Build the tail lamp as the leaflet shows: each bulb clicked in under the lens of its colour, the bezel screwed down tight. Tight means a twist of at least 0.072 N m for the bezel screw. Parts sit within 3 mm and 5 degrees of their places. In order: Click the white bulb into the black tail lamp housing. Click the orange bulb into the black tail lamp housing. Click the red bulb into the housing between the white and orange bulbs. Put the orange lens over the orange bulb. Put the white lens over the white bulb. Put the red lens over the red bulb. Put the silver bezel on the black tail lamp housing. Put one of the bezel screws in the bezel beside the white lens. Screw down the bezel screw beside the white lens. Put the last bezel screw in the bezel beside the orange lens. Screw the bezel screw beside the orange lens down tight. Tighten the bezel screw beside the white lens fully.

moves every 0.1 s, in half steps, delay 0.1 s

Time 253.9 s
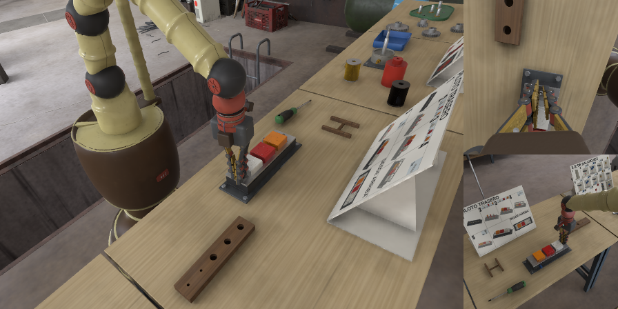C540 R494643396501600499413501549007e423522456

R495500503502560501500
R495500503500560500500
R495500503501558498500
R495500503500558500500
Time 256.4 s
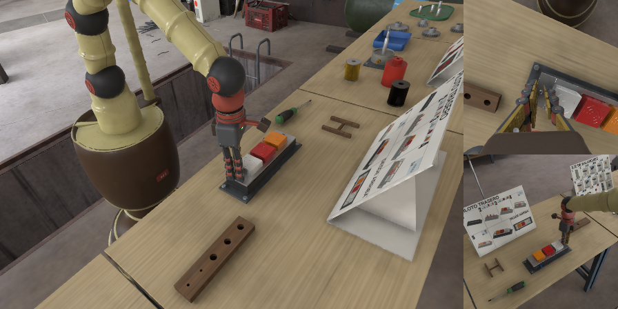C540 R494643397501600499517501599013e423521457

R498500493500386500500
R500500494498386499500
R502500494498386499500
R502500494498392499487
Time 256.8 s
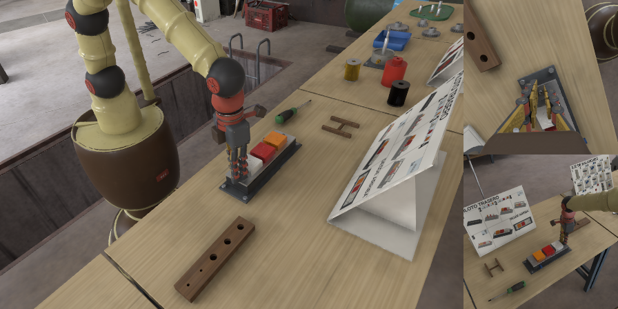C540 R494643397501600500441501580013e423521456

R501500496500430500500
R499500498500472500500
hold
hold
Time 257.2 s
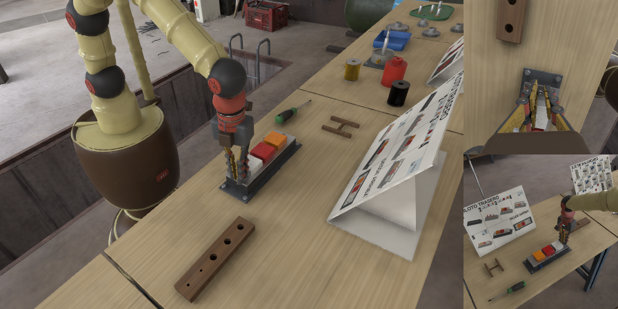C540 R494643396500600500409500541012e424522455

hold
hold
hold
hold
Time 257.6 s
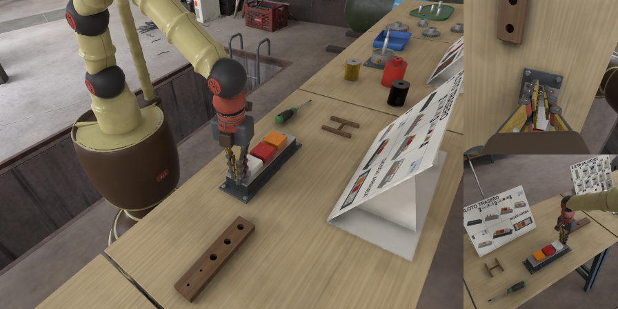C540 R494643396501600500409501541007e423522456

hold
R496498501500522500500
R496500501500546500500
R495500503501558498500
R495500503501560498500
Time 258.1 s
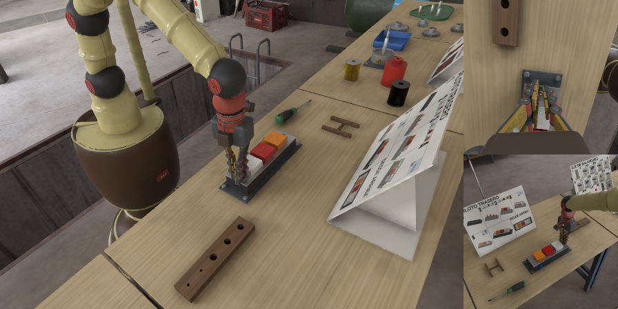C540 R494643396500600500415501553007e423522456

R495500503500560500500
R497500503500560500500
R497500503500558500500
R497500503501558498500
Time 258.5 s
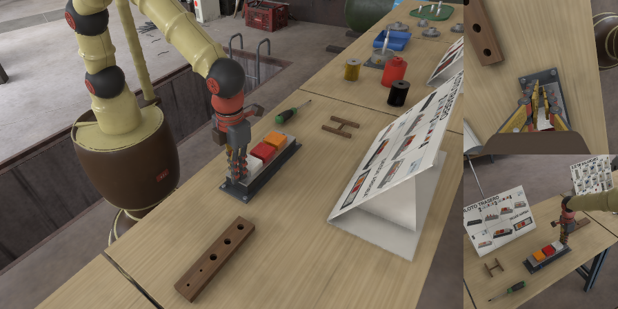C540 R493643396500600499443501582007e423521456

R499500504501560498500
R499500504501560498500
R499500504501560498500
R501500504501560498500
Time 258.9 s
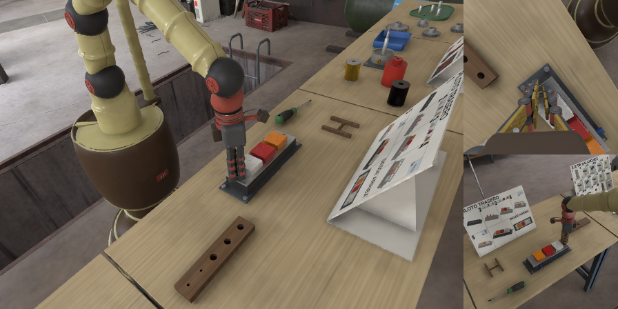C540 R493643397500600499480501598007e423521456

R501500504500560500500
R503500503500560500500
R503500503501560498500
R503500503499556498514
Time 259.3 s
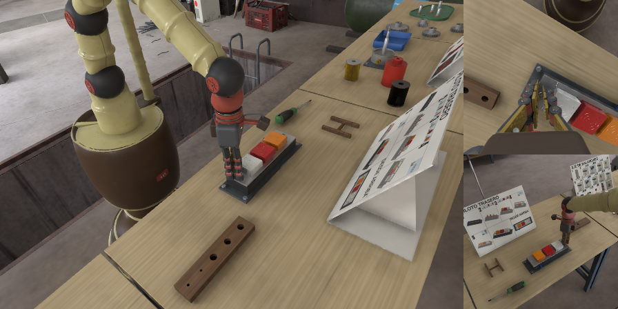C540 R493643398500600500520500598007e423521457

R504500501499536498506
R504500499499516498500
hold
hold
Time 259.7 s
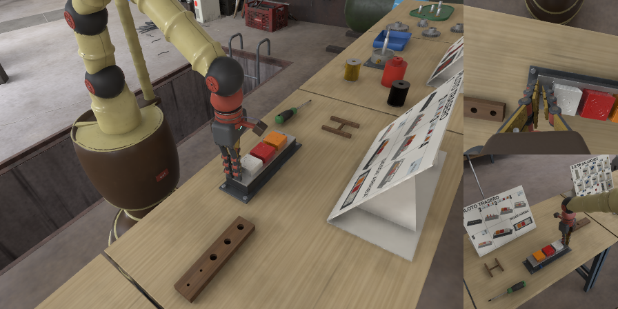C540 R493643398500600500544500590006e423521457

hold
R505500497499494498500
R504500495499456498500
R504500493499414498500
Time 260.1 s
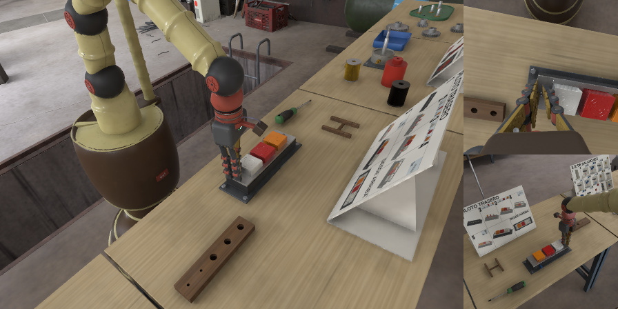C540 R493643398500600500543500590012e423521457

R504500493499392498500
R504500495499386498500
R503500497498386499500
R499500496498386499500
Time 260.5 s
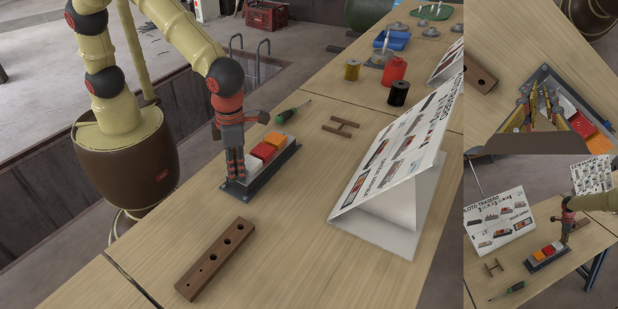C540 R493643397501600499477501597013e423521456

R500500494500384500500
R500500494500392500487
R501500496500430500500
hold
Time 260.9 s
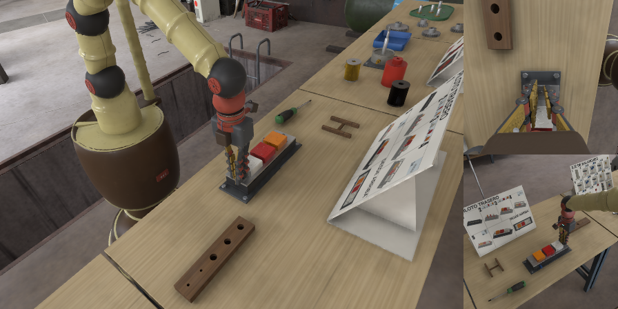C540 R494643396500600500414500551013e423522456

hold
R499500498499500498500
hold
hold
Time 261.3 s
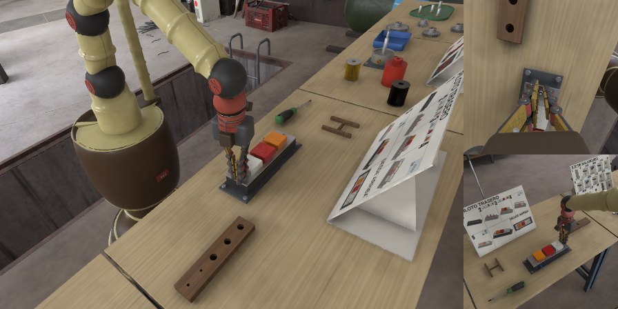C540 R494643396500600500408501540008e424522456

hold
hold
hold
R496500501500524500500
R496500501500546500500
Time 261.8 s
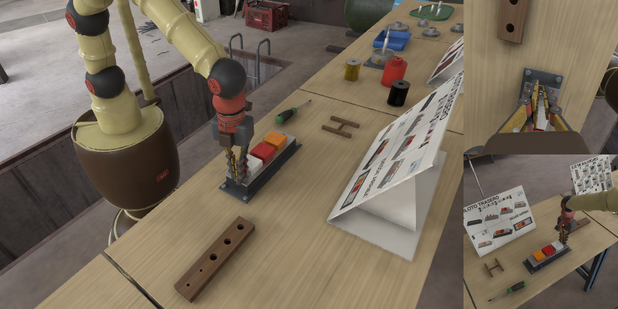C540 R494643396501600500409501541007e423522456

R494500500501558498500
R495500503501560498500
R495500503500560500500
R495500503500560500500
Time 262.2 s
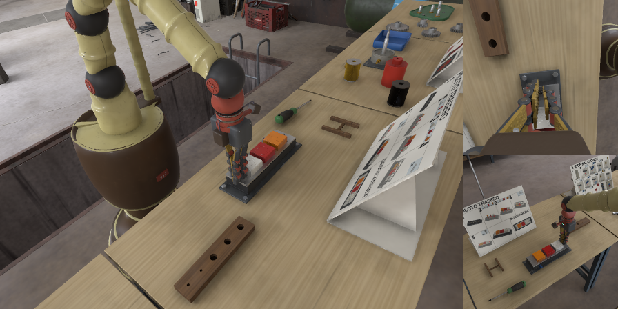C540 R494643396501600500431501572007e423522456

R497500503500560500500
R497500503500560500500
R497500503501560498500
R499500504501560498500
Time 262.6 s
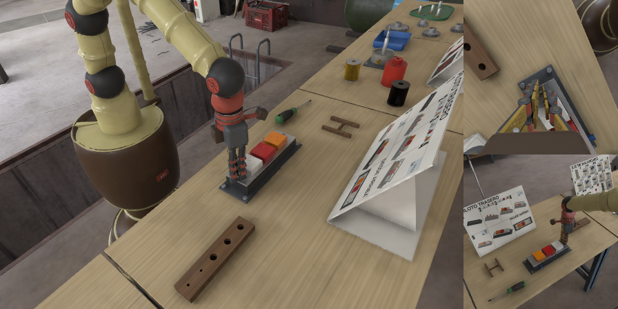C540 R493643397500600499465501594007e423521456

R499500504501560498500
R499500504501560498500
R499500504501560498500
R501500502500560500500
